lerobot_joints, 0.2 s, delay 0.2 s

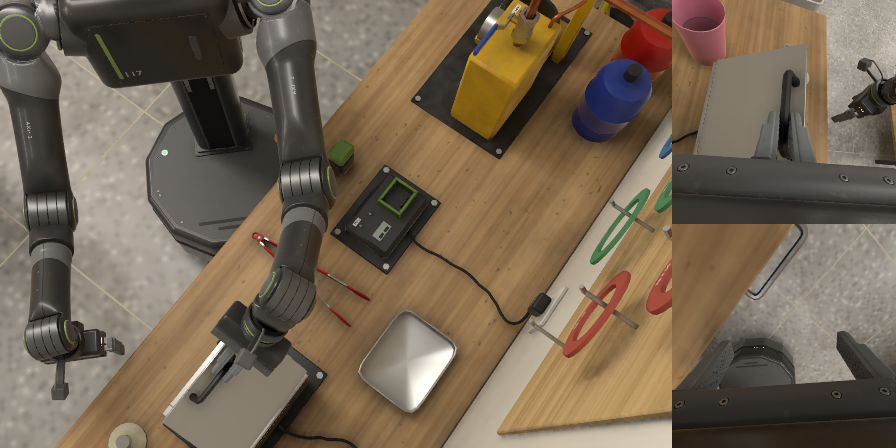R joints 48 11 68 13 -115 8, 640 -236 9, 0 0 -100, 0 -100 0, 110. L joints 74 12 58 47 -96 -14, 745 65 275, 35 -58 -73, -69 -69 23, 10. Torso joints 706. Camera 897 225 1418, -31 4 -95, 14 99 0
{"right_j1.pos": 48.2, "right_j2.pos": 11.1, "right_j3.pos": 68.1, "right_j4.pos": 13.4, "right_j5.pos": -114.9, "right_j6.pos": 8.2, "right_grip.pos": 100, "left_j1.pos": 73.9, "left_j2.pos": 12.1, "left_j3.pos": 57.9, "left_j4.pos": 47.1, "left_j5.pos": -95.9, "left_j6.pos": -14.0, "left_grip.pos": 9, "t1.pos": 705.5}

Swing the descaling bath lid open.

{"right_j1.pos": 48.4, "right_j2.pos": 11.1, "right_j3.pos": 67.6, "right_j4.pos": 13.3, "right_j5.pos": -114.7, "right_j6.pos": 8.1, "right_grip.pos": 100, "left_j1.pos": 79.6, "left_j2.pos": 16.7, "left_j3.pos": 46.7, "left_j4.pos": 46.2, "left_j5.pos": -87.9, "left_j6.pos": -25.9, "left_grip.pos": 7, "t1.pos": 705.4}
